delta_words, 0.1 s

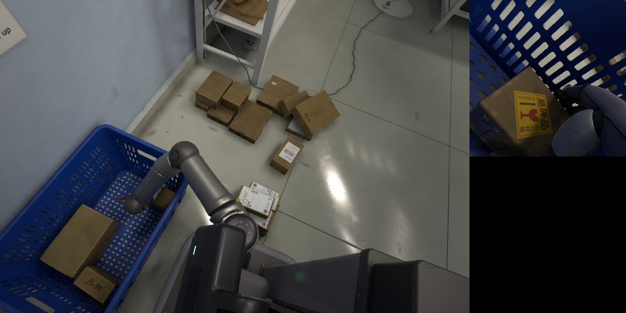R -248 1054 328, -2 100 0, 41 0 91, 81, tips 14 -17 100, 18 95 100, 3 89 105, -11 88 102. Base. Camera 1104, 9 89 45, 100 -10 0

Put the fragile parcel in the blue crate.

R up 18 away 1t499500500i501502499m500500500r500500500 B500500500
